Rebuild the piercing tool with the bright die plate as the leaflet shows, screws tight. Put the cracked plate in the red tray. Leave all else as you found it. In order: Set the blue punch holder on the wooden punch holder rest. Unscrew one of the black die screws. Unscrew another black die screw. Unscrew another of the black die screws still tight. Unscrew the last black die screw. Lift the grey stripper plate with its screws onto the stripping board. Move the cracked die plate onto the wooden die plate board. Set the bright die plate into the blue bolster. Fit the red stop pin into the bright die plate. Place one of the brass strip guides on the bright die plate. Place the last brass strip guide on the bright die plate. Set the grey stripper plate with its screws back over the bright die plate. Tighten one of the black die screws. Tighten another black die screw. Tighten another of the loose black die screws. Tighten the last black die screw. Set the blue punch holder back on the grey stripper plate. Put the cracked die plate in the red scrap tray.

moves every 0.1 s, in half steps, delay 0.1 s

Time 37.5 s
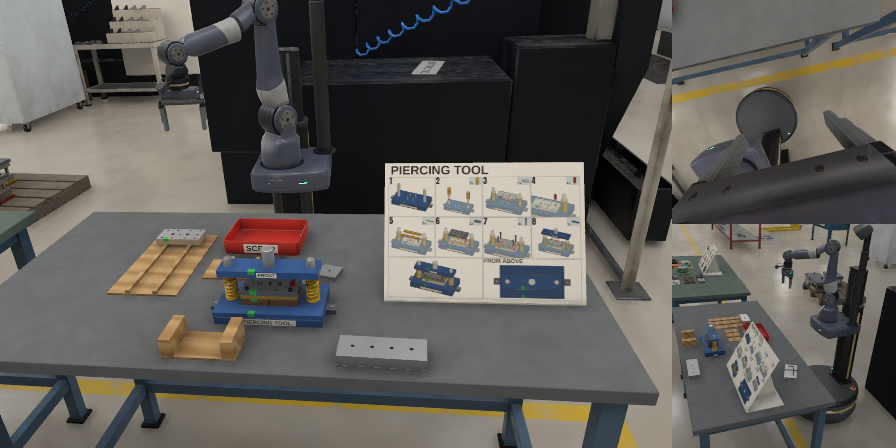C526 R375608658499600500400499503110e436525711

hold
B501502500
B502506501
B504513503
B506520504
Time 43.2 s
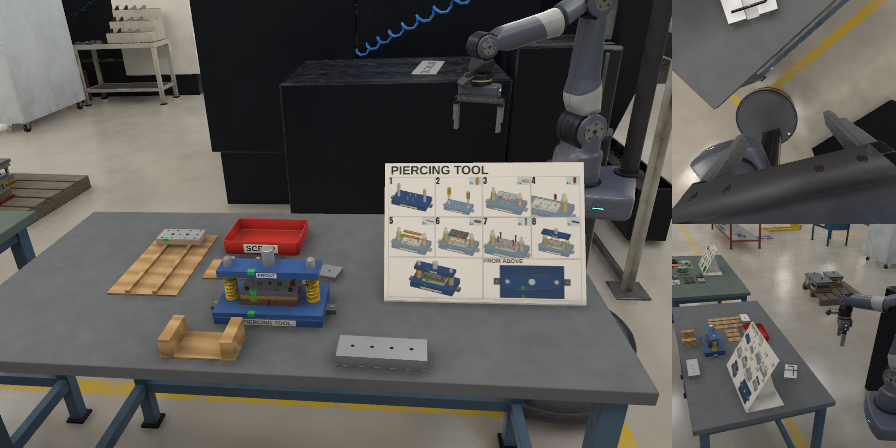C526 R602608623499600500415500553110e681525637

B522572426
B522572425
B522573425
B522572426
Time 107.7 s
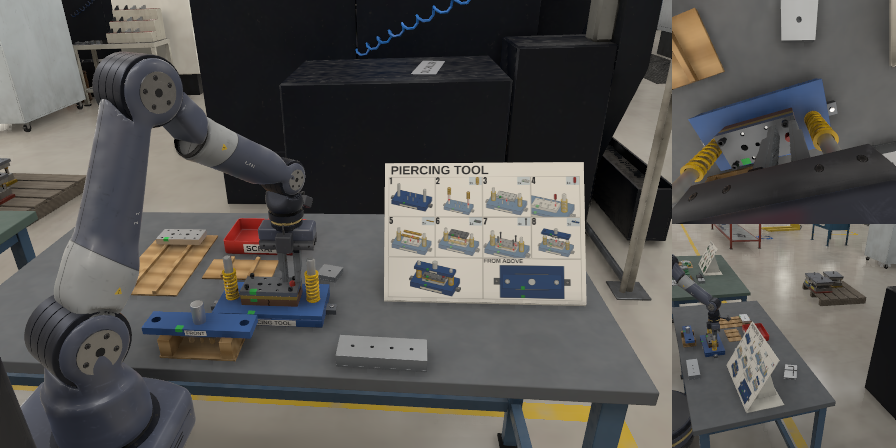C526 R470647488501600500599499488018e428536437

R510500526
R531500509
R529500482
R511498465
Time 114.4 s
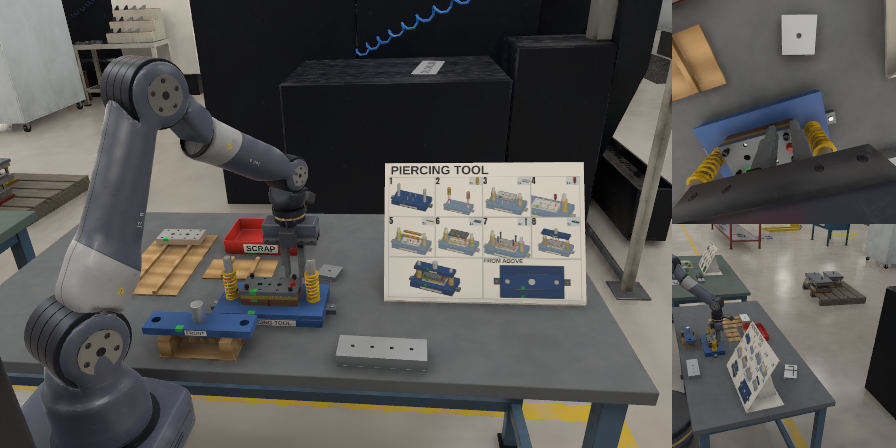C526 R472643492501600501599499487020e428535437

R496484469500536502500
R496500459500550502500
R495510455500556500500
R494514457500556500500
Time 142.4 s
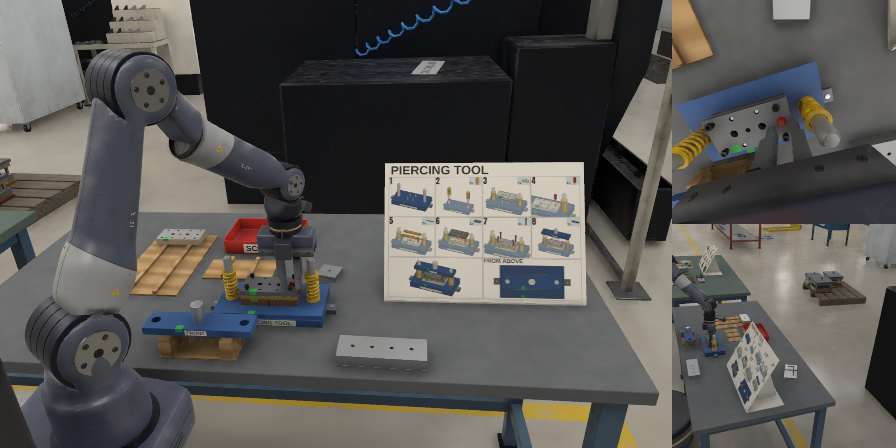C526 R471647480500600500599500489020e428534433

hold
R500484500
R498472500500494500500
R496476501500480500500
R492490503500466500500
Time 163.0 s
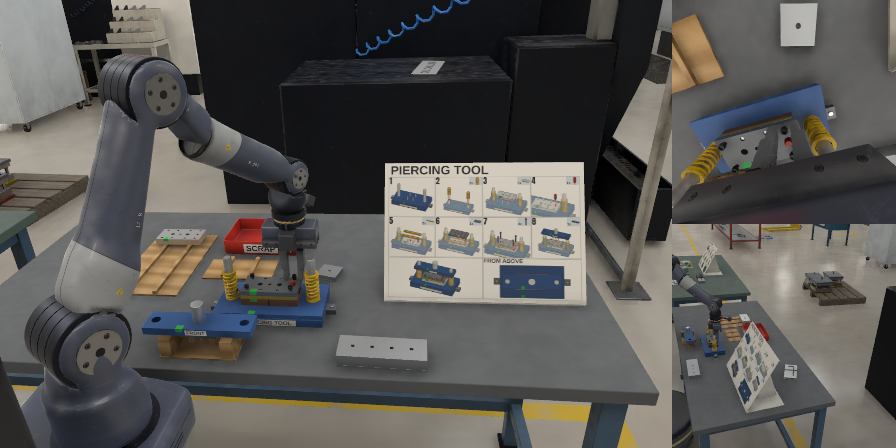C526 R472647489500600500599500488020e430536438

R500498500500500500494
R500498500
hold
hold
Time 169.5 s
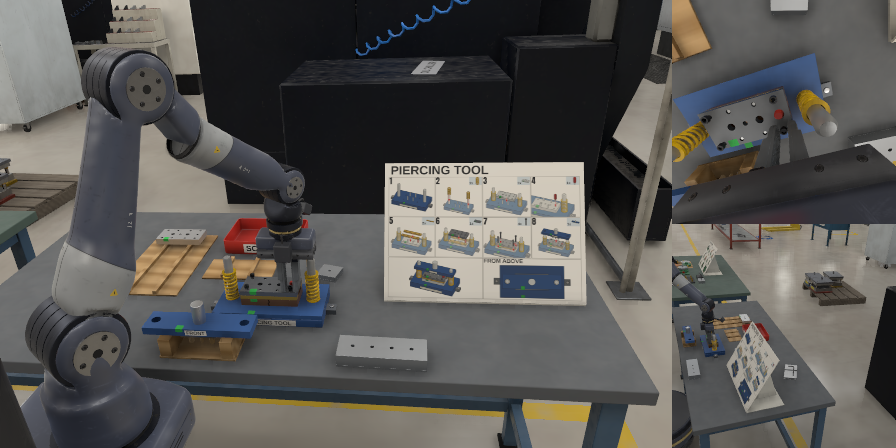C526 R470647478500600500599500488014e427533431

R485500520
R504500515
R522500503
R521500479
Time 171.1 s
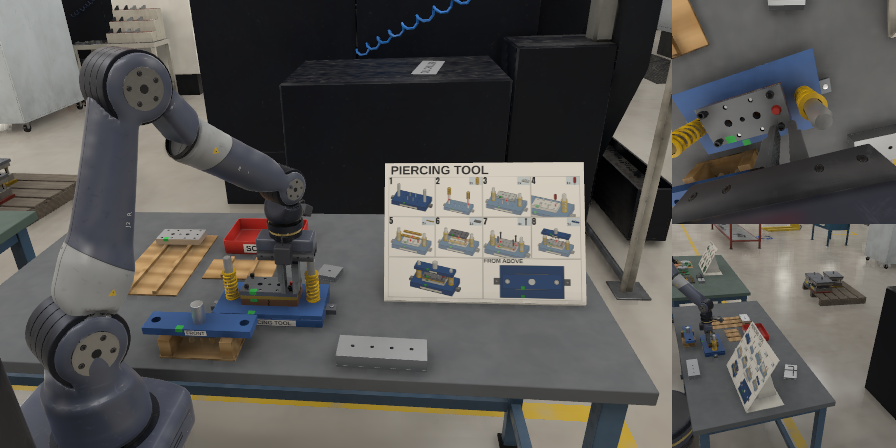C526 R469647476500600501599500488016e426532430

R491500535
R510500530
R525500512
R523500481
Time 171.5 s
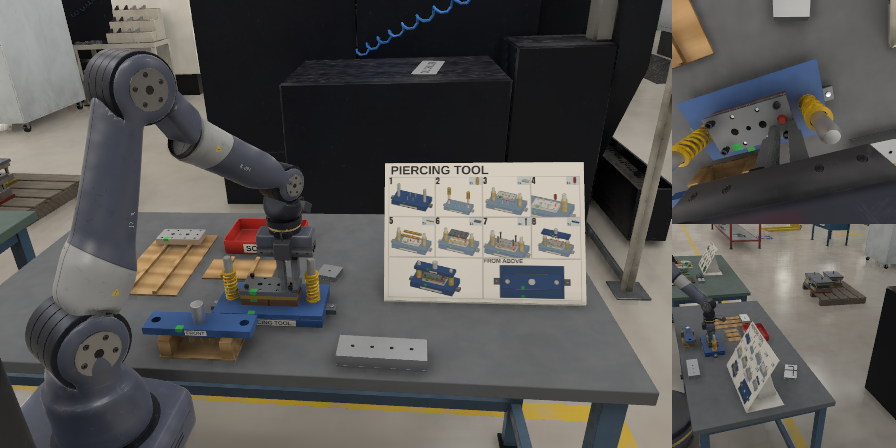C526 R471647480500600500599500488016e428534433

R508498461
R489498464
R475498488
R477500519
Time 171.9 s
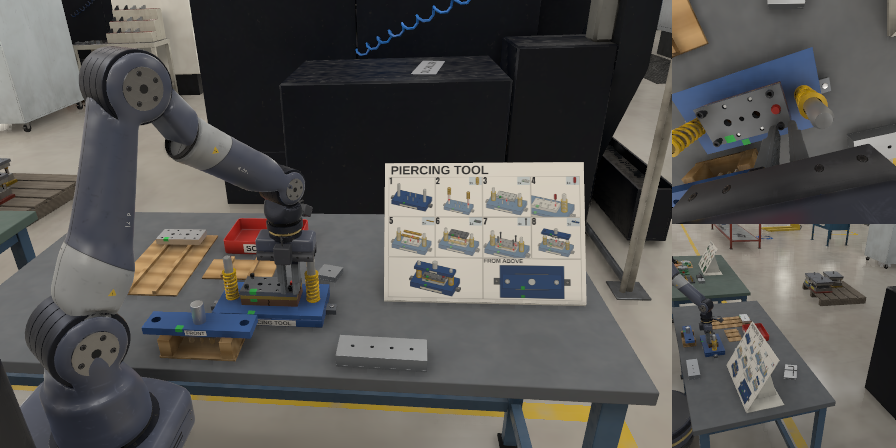C526 R469647476500600500599500488016e426532430

R490500537
R510500530
R525500510
R523500481
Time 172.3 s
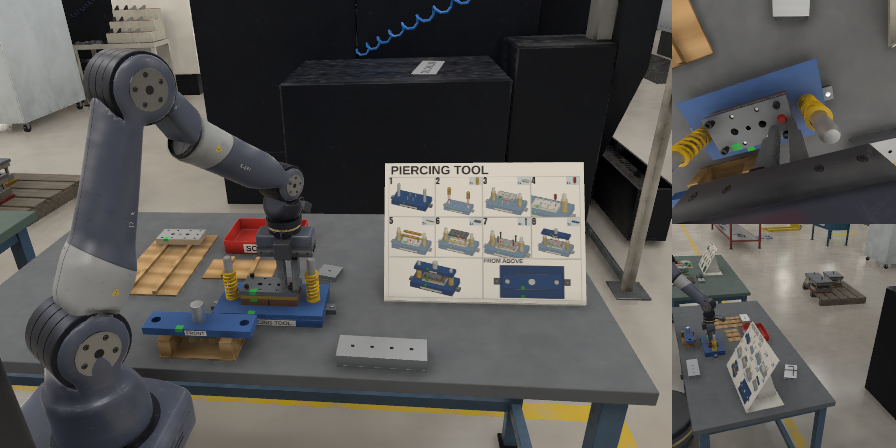C526 R471647480500600500599500488016e428534433

R508498463
R489498466
R475498488
R477500519
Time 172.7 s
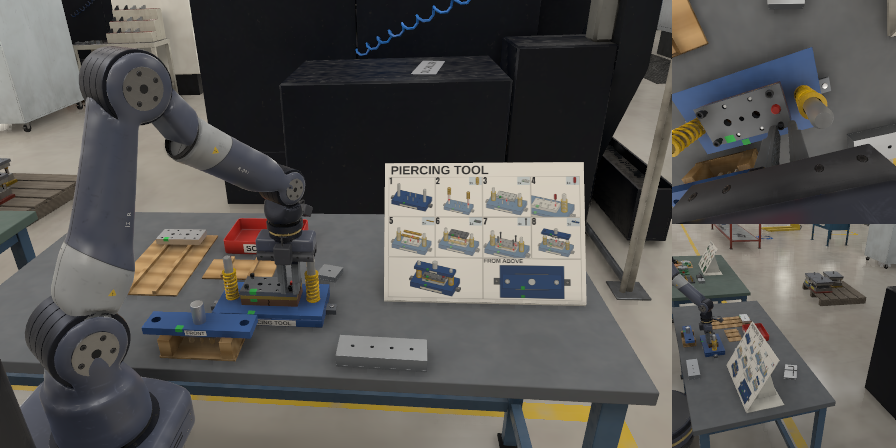C526 R470647475499600500599501488014e427533430

R490500537500500500504
R502500531
R512500514
R512500502
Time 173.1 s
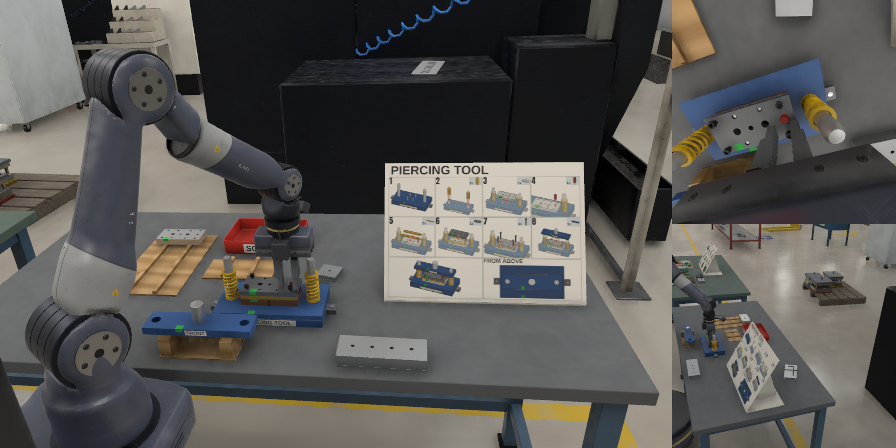C526 R470647481500600500599500488020e428534433

hold
hold
hold
R500484500500498500500
R498470500500494500500
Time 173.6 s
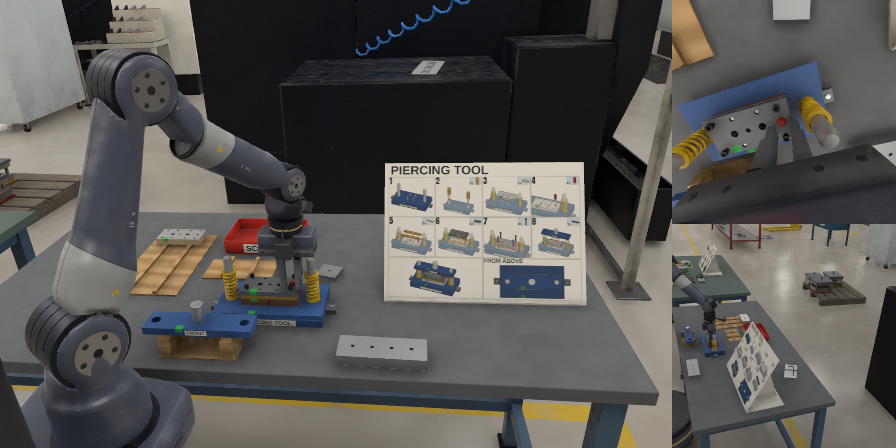C526 R471647481500600500599500488020e427534432

R494476501500480500500
R492490503500466500500
R489494504500454500500
R485494504500446500500
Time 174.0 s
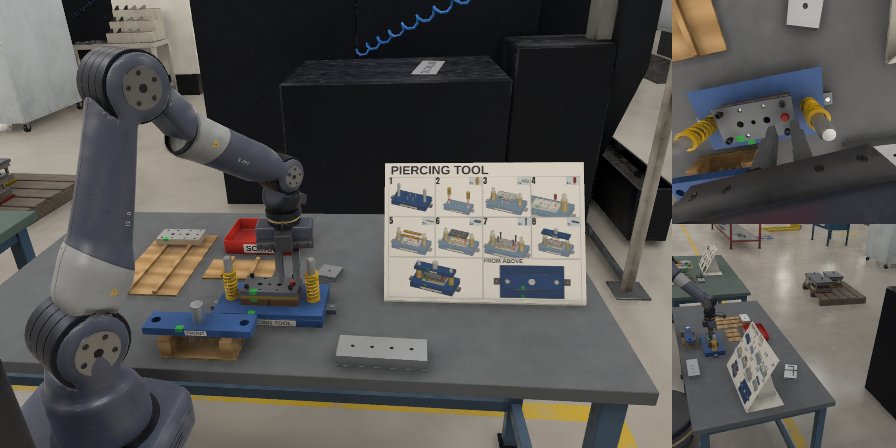C526 R469643481500600500600500507020e425532431

R485496504500442500500
R485496504500442500540
R485496504500444500540
R485496504500444500540
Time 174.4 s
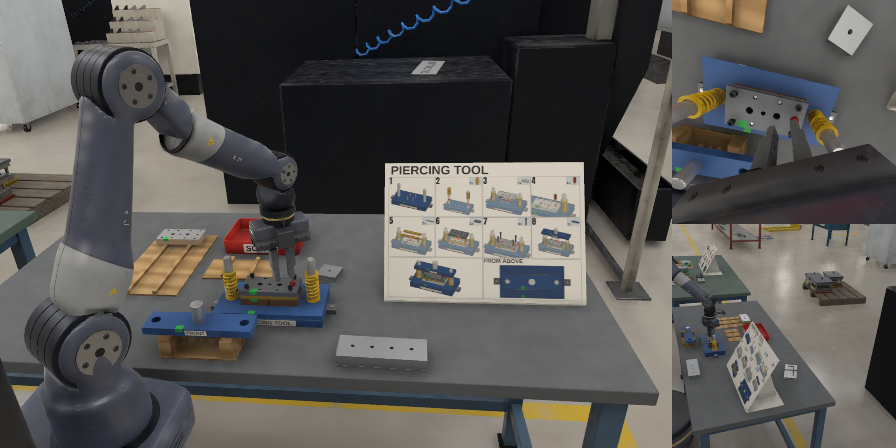C526 R466642482500600500588500548028e424532431

R485496504502442500540
R485494504502442500535
R487494504500442500500
R487496504500442500500
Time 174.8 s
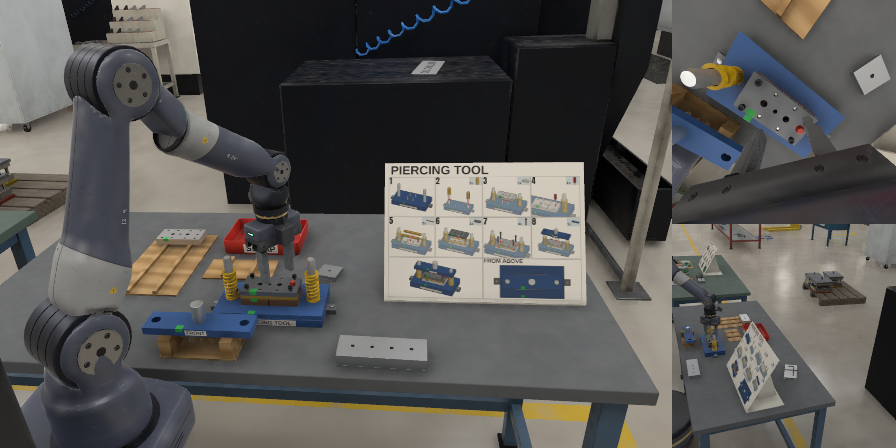C526 R463641483500600500559500581064e422531430

R485496506500444500500
R485496504500446500500
R490496502502456500500
R493498503502468500500
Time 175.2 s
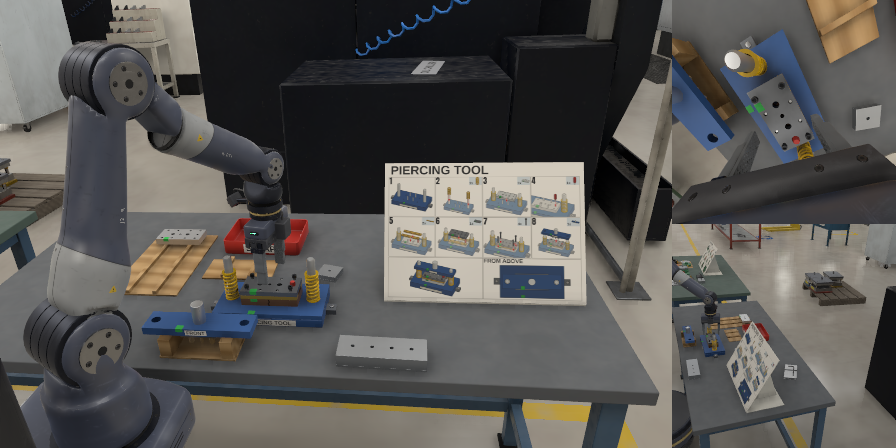C526 R460640484500600500522500598076e421531430

R496498501500484500500
hold
R500500498500500500500
R500500500
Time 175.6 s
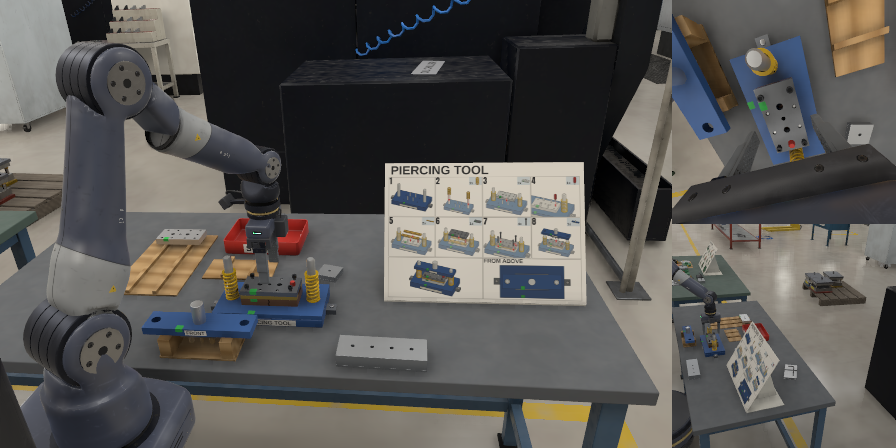C526 R460640485500600500511500599076e420531430

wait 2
R500522498
R500542498
R500546498500502500500
R500536498
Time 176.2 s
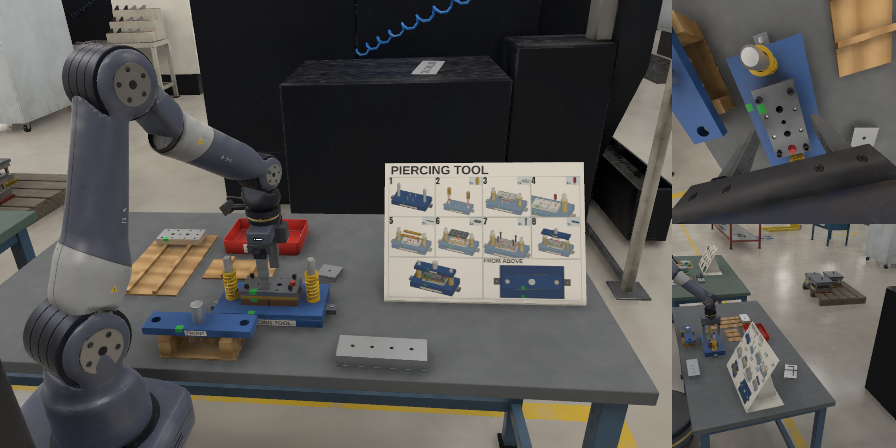C526 R460646485500600500512500599076e423533434

R500518498
R500504500
hold
R498500500500500500460
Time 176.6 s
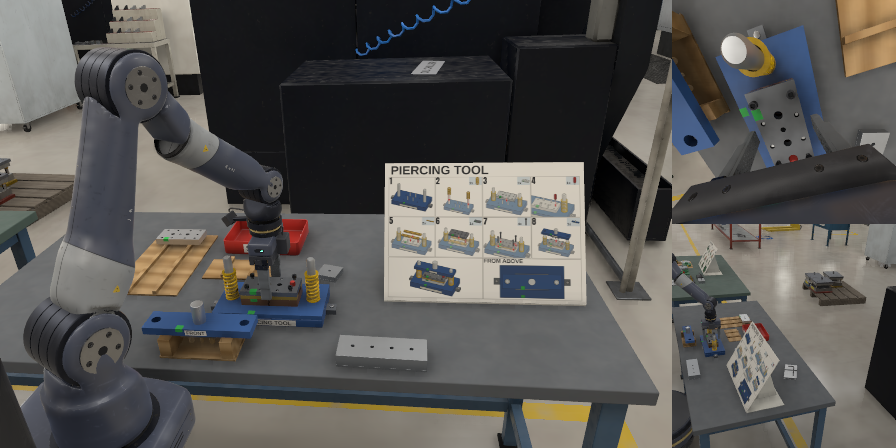C526 R460649485500600500512500599076e424533435

R498500498500500500460
R500500498500500500460
R500498498500500500460
R500498498500500500490
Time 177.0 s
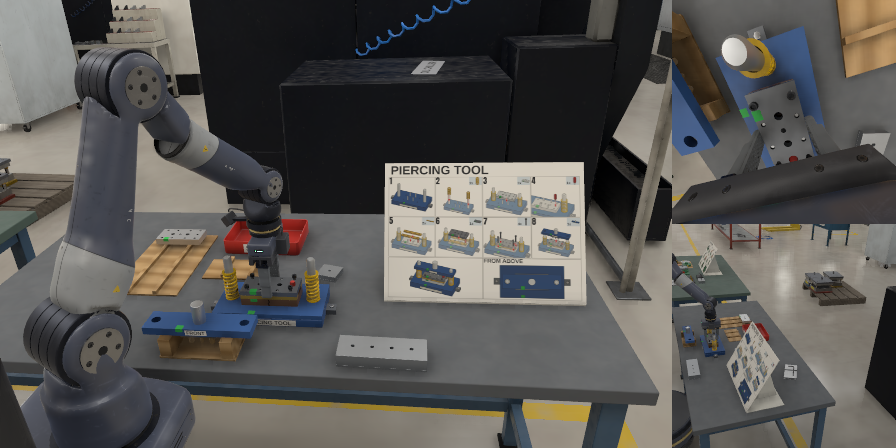C526 R459649485500600500512500599060e424533435

R500498498500500500490
R500494498500500500490
R500488498
R500482498
R500480500
R500484500
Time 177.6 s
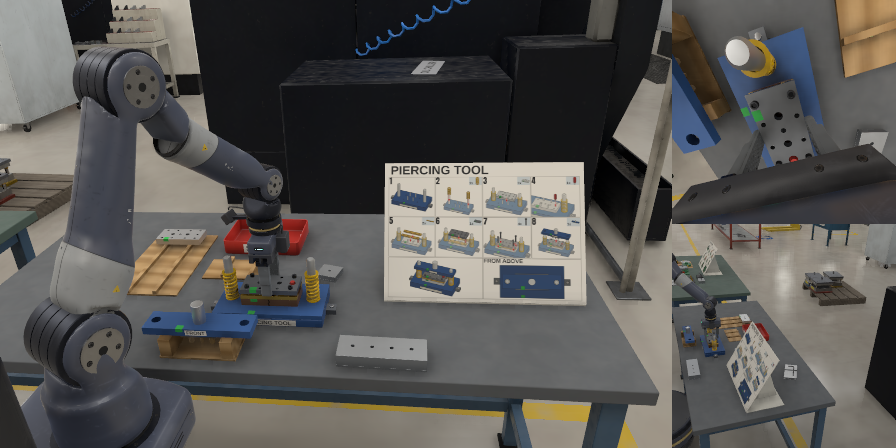C526 R459648485500600500512500599060e423533434

hold
hold
R500494498
R500506498
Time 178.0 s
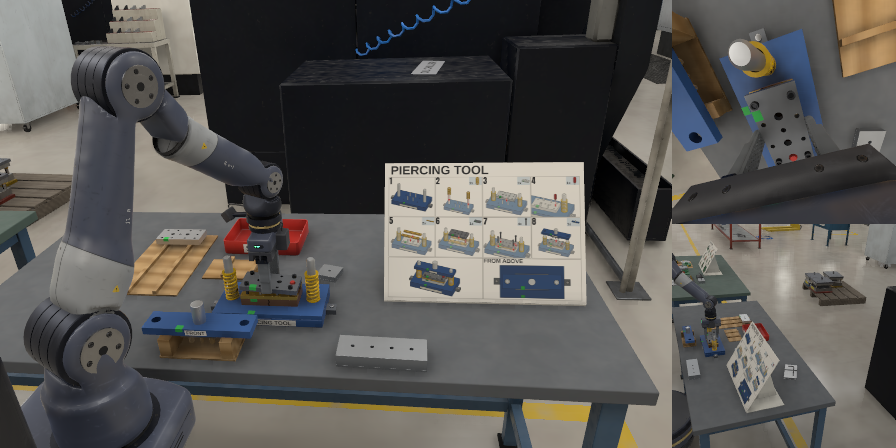C526 R460647485500600500512500599060e423533434

R500512498
R500510498500500500516
R500506498
hold
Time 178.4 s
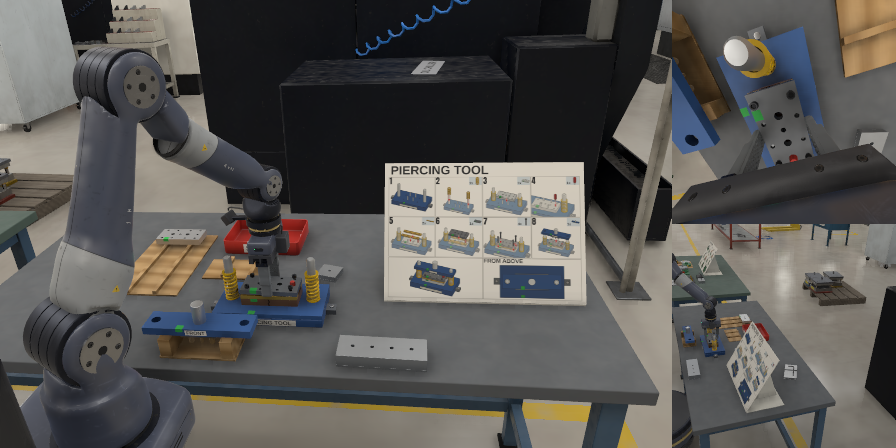C526 R460649485501600500512500599064e424533435

hold
hold
hold
R498480500
R498460500500504500500
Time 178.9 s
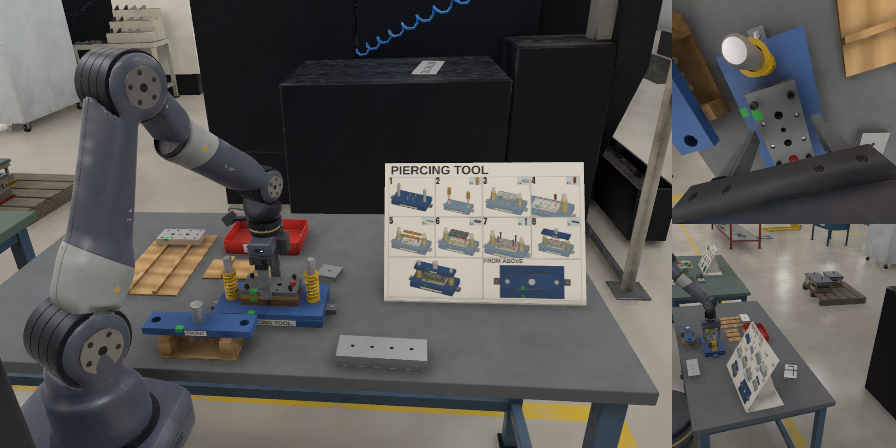C526 R460649485500600500512500599076e423533434

R494464497500518500500
R491480495500534500460
R487490494500548500460
R485494494500556500460
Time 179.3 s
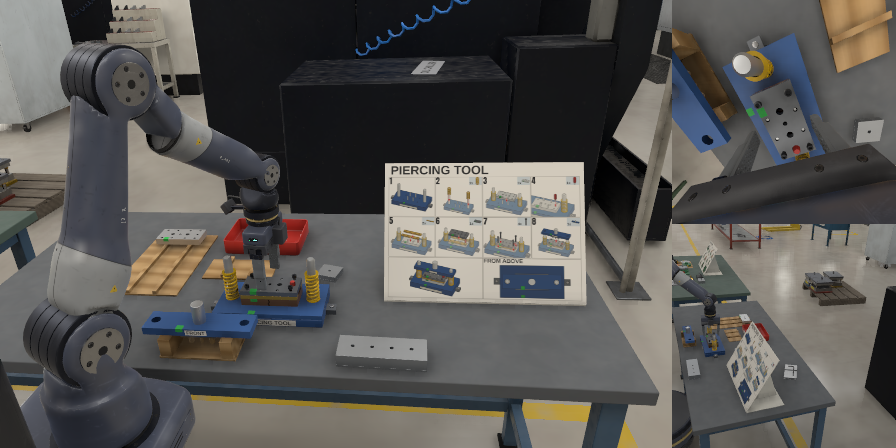C526 R458643484500600500530499595066e420531430

R485496494500558500460
R485494494500558500468
R485494494500560502500
R483496493500560502500
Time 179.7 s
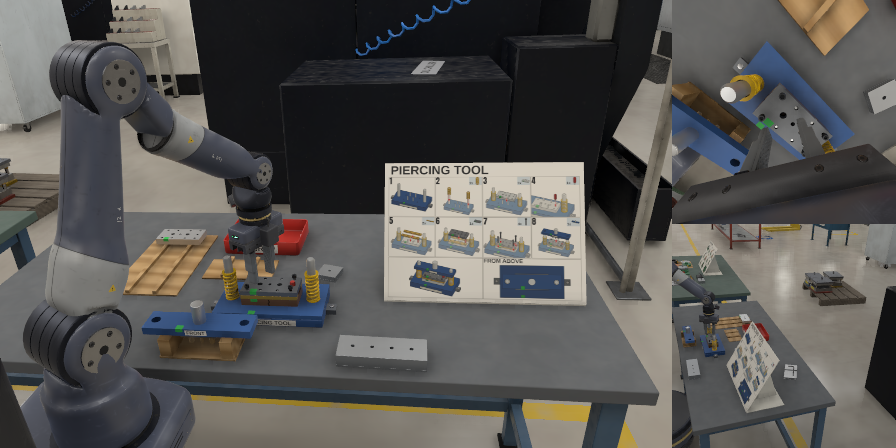C526 R455642483500600500568499574030e418530428

R485496494500558500500
R485494494500558500500
R485496494500560500500
R483496493500560500500
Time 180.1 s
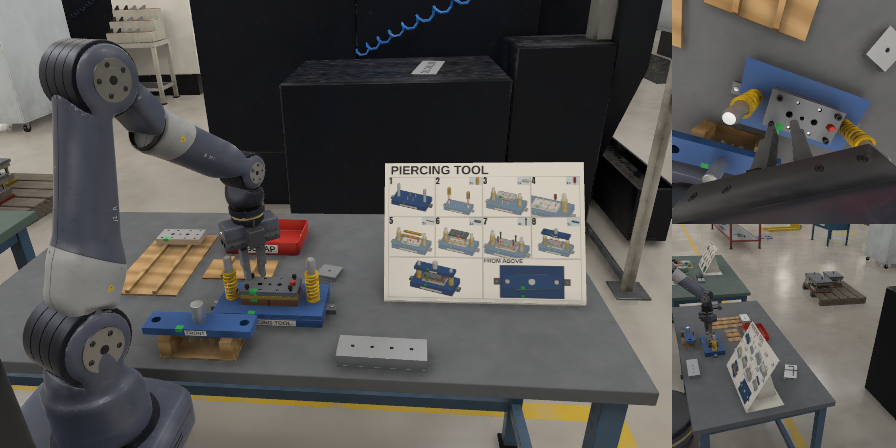C526 R451641482500600501593500538020e416529426

R485496494500558500500
R485496494500554500500
R488504496500540502500
R492512497500526502500
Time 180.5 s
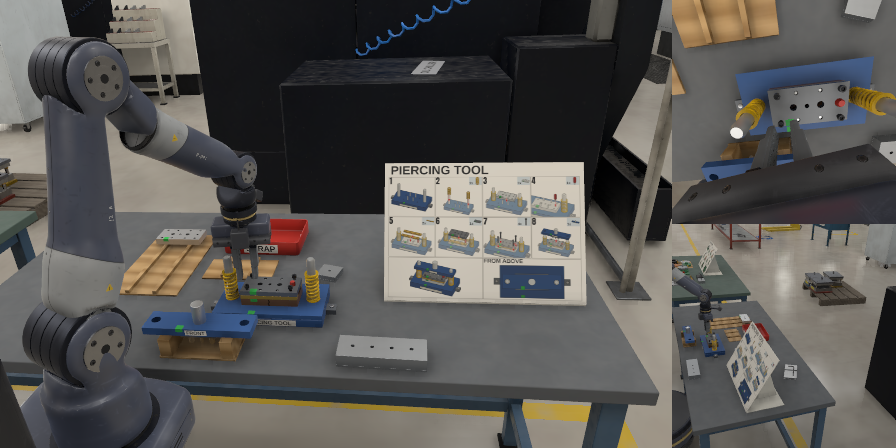C526 R448640481500600501600500497020e414528425

R498510498500512500500
R500502498500504500500
hold
hold
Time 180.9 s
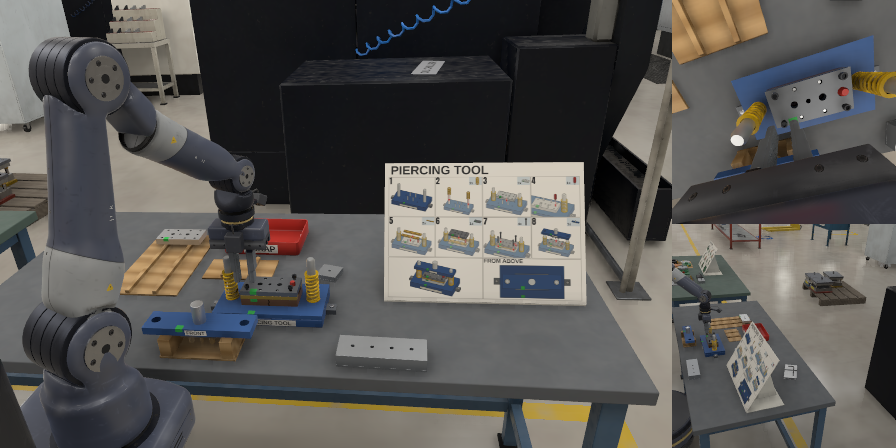C526 R447642481500600501599500488020e415529426

R500510500
R500522502500500498500
R500524500
R500520500
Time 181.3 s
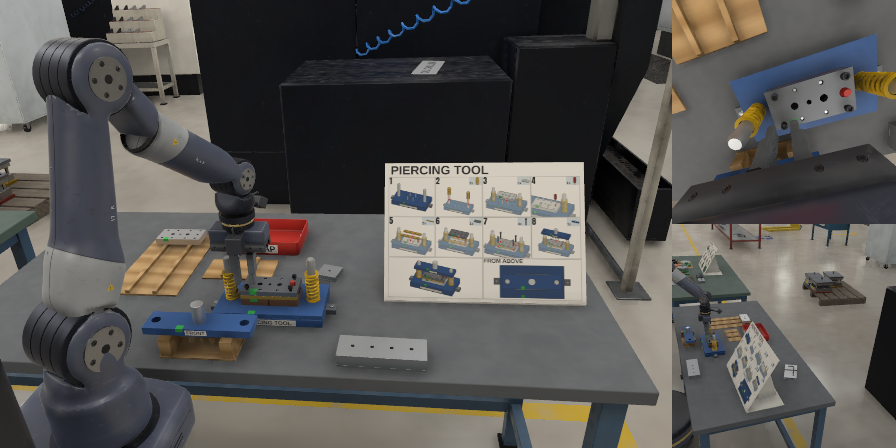C526 R447644481500600501599500488020e415529427

R500512498
hold
hold
R500498500500500500494
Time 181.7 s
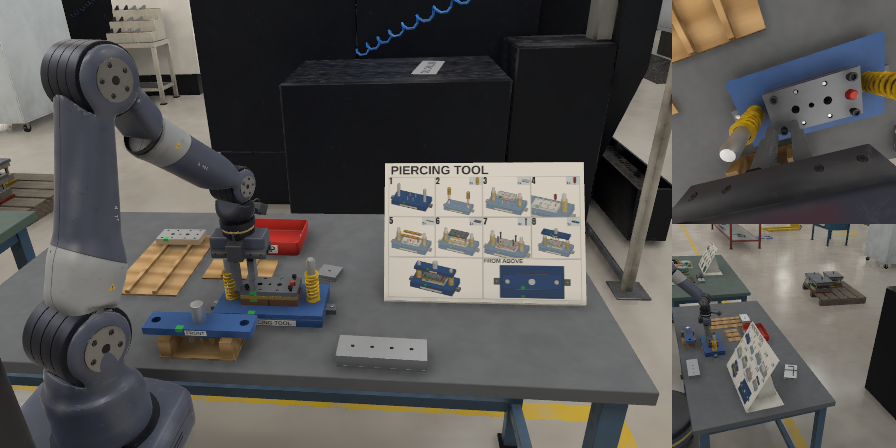C526 R447647481501600501599500488020e416530429

hold
hold
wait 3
R492500511
R487500520
